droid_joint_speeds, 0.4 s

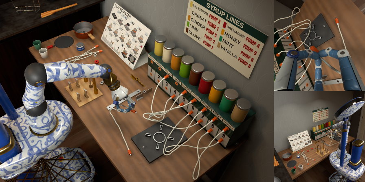R joints 85 21 72 116 114 -53 91, 452 -286 189, 21 -54 -82, -31 76 -57, 2, tips 0 -8 129, 9 1 134, -9 2 134. Torso joints 513. Base. Camera -15 -992 1324, 38 53 -76, 81 -59 0

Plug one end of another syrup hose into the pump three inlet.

[0.09, 0.18, 0.44, -0.08, 0.04, 0.22, -0.85, 0.97, 0.000, 0.004, -0.002, -0.003, -0.001, -0.003, 0.003, -0.001, -0.002, 0.000, 0.000, 0.000, 0.000]
